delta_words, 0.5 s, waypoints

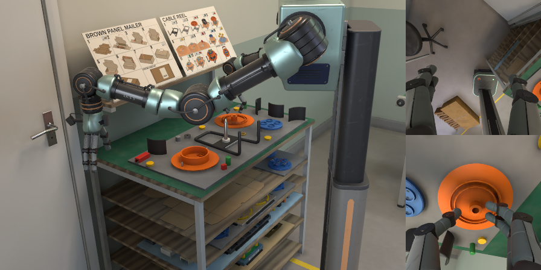R 127 775 2085, 4 99 13, -96 0 27, 43, tips 0 -31 146, 12 30 146, -12 29 147. L -334 584 1210, 0 100 0, 15 0 99, 126, tips 0 75 145, 12 -74 147, -12 -74 147. Base. Camera 853, -1 40 92, 100 4 0

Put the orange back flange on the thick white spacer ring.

R right 4 down 1 away 23 tipaway 2 cw 8 open 1t500500500i500501500m500500500 L right 0 tipaway 0 B500500500
